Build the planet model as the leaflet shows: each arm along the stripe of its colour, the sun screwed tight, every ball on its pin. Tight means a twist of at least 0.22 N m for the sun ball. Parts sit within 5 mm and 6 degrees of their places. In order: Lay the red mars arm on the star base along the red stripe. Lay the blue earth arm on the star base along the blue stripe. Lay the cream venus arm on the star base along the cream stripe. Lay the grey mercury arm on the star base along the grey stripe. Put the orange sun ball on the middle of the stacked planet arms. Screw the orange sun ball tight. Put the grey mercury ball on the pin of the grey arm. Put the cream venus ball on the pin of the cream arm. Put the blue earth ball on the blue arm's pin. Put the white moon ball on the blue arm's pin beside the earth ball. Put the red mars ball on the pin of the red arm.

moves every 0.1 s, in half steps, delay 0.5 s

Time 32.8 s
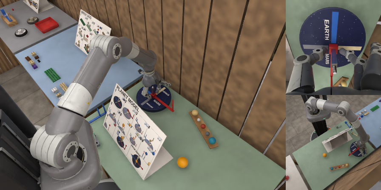C549 R494766487506600498576496565040t500467675i530618663m500531677r470619662e455629425

R492442500498498500500
R478446503498492500500
R440466508500480502500
R403488512500470502500
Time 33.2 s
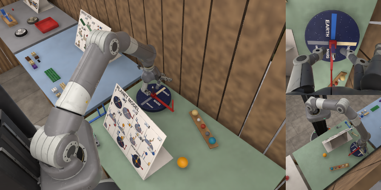C549 R494754487507600499576496565042t500467675i530624657m500532678r470624658e454621422

R387502514500466500500
R383504515500464500500
R383506513500464502500
R383506511502462502500
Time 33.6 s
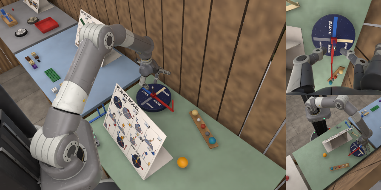C549 R491744488507600499572496569042t500467675i530624657m500532678r470625657e451615420

R384508503500460502500
R384506493500460502500
R387506480502460502500
R389506466502460502500
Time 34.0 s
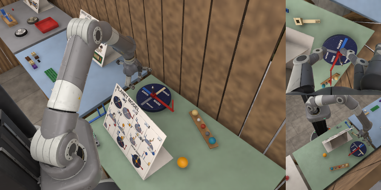C549 R463744491506600501549496587042t500467675i530624657m500532678r470625657e440608420

R394506452500458502500
R402508440500458502500
R411508428500460502500
R417506419500460502500
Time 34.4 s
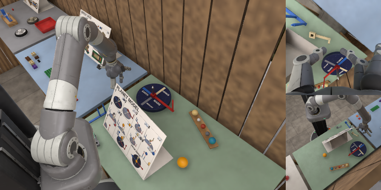C549 R437746490504600504519496598042t500467675i530624657m500532678r470625657e430605420

R425506411500462502500
R431508409498464502500
R435514409498466502500
R439518416498468502500
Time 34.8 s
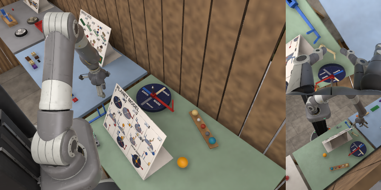C549 R415748477502600505487495599042t500467675i530624657m500532678r470625657e423598416

R443526420498470502500
R451534430498474502500
R464542449498482502500
R479544469500488502500
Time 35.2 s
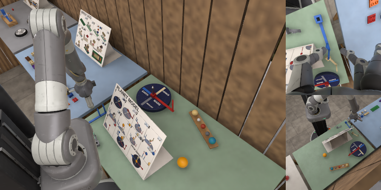C549 R399750457499600505460495591042t500467675i530624657m500532678r470625657e415593412

R491536486
R498522496
R500510500
R500502500500500500500
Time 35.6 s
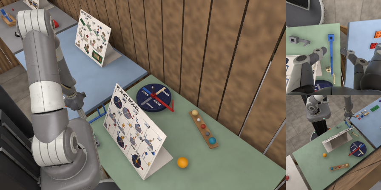C549 R388757442497600504443495582042t500467675i530624657m500532678r470625657e406594412

hold
hold
hold
hold
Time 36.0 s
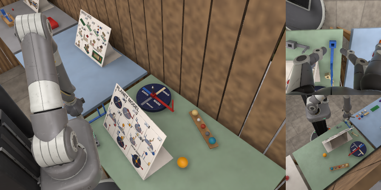C549 R387763441497600504441495581042t500467675i530624657m500532678r470625657e403598415

hold
R500514500
R502530500
R502540500
R502544500
R500534500
R500522500
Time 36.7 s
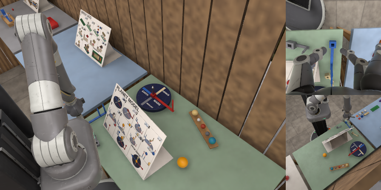C549 R387763441497600504441495580042t500467675i530624657m500532678r470625657e402599416

R500510498
hold
hold
Rt500507501m500491500
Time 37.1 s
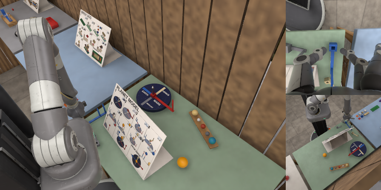C549 R387772441497600504441495581042t500467675i530624657m500532678r470625657e399607420

Rt500511501m500488500
Rt500505500m500496499
Rt500507498i500498502m500490497r500497502
Rt500514495i500493506m500479492r500493506
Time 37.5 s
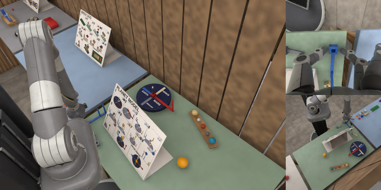C549 R387774441497600504441495581042t500467675i530624657m500532678r470625657e398608421

Rt500521492m500468487r500493506
Rt500523491i500492506m500468485r500492506
Ri500492506r500492506
Rt500522491i500492506m500469486r500492506
